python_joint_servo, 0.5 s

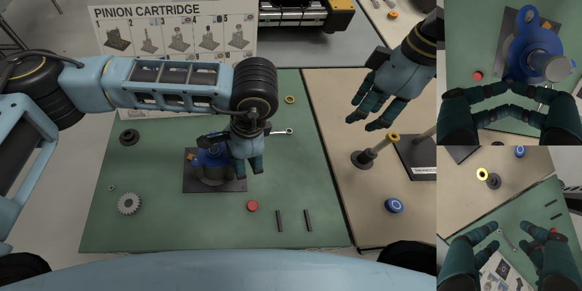R joints 93 78 -76 126 101 -103 -100, 371 -295 216, 1 1 -100, -86 51 0, 34, tips 19 -25 131, 19 25 131, -19 25 131, -19 -25 131. L joints 83 8 -89 106 -97 92 111, 332 -60 102, 0 0 -100, 97 23 0, 3, tips 19 10 109, 19 -10 109, -19 -5 107, -19 5 107. Torso joints 660. Base. Camera 119 -4 543, 49 -1 -87, -3 -100 0
right.servo_j([1.630, 1.360, -1.323, 2.192, 1.759, -1.802, -1.748])
right.gripper.move(0.034)
right.move_thumb(0.019, -0.025, 0.131)
right.move_index(0.019, 0.025, 0.131)
right.move_middle(-0.019, 0.025, 0.131)
right.move_ring(-0.019, -0.025, 0.131)
left.servo_j([1.449, 0.141, -1.552, 1.851, -1.688, 1.606, 1.943])
left.gripper.move(0.003)
left.move_thumb(0.019, 0.010, 0.109)
left.move_index(0.019, -0.010, 0.109)
left.move_middle(-0.019, -0.005, 0.107)
left.move_ring(-0.019, 0.005, 0.107)
torso.move(0.660)
base.move(0.000, 0.000, 0.000)

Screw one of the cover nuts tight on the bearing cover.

right.servo_j([1.630, 1.359, -1.323, 2.191, 1.759, -1.803, -1.747])
right.gripper.move(0.033)
right.move_ring(-0.019, -0.024, 0.131)
left.servo_j([1.453, 0.138, -1.560, 1.857, -1.684, 1.602, 1.794])
left.gripper.move(0.000)
left.move_thumb(0.019, -0.002, 0.099)
left.move_index(0.019, 0.008, 0.093)
left.move_middle(-0.019, 0.008, 0.094)
left.move_ring(-0.019, -0.008, 0.095)
